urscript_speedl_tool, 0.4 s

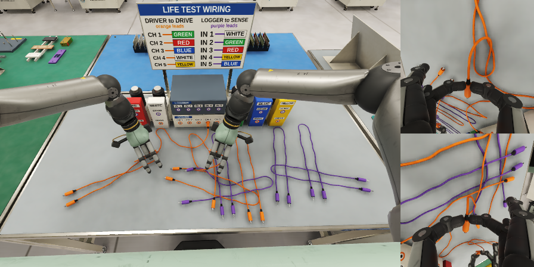R 64 617 359, -28 92 -27, -20 -33 -92, 5, tips 0 -13 129, 23 79 145, 0 9 130, -23 78 145. L -198 638 369, 29 93 -22, -33 32 89, 5, tips 0 14 128, 23 -77 145, 0 -9 130, -23 -78 145. Base. Head -2 53. Camera 697, 0 80 60, 100 0 0

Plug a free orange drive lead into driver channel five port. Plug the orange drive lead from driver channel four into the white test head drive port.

speedl(in_tool([-0.001, -0.100, -0.003, 0.15, -0.46, 1.18]), a=5) # right
rq_move(255) # right
set_thumb([0.000, 0.000, 0.000]) # right
set_index([0.000, 0.000, 0.000]) # right
set_middle([0.000, 0.000, 0.000]) # right
set_ring([0.000, 0.000, 0.000]) # right
speedl(in_tool([-0.056, 0.070, 0.003, -0.11, -0.42, -1.15]), a=5) # left
rq_move(255) # left
set_thumb([0.000, 0.000, 0.000]) # left
set_index([0.000, 0.000, 0.000]) # left
set_middle([0.000, 0.000, 0.000]) # left
set_ring([0.000, 0.000, 0.000]) # left
set_base([0.000, 0.000, 0.000])
set_head([0.00, 0.00])
